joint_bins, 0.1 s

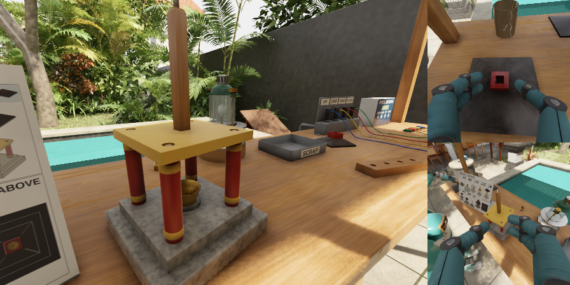R joints 52 66 22 109 -65 98 -98, 382 -263 1281, 36 77 -53, 91 -42 0, 31, tips 0 -24 146, 12 23 147, -12 24 146. L joints -18 46 63 91 -110 71 -125, 247 760 942, 71 23 -66, 22 -97 -11, 55, tips 0 37 145, 12 -36 147, -12 -36 147. Torso joints 482. Base. Head -14 16. Camera 199 -23 1085, 93 -23 -28, -24 -97 0

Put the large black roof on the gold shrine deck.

128 128 128 128 128 128 128 62 128 128 128 128 128 128 128 128 128 131 127 124 124 127 124 126 112 128 128 128 128 128 128 128 128 128 128 128 128 128 128 128
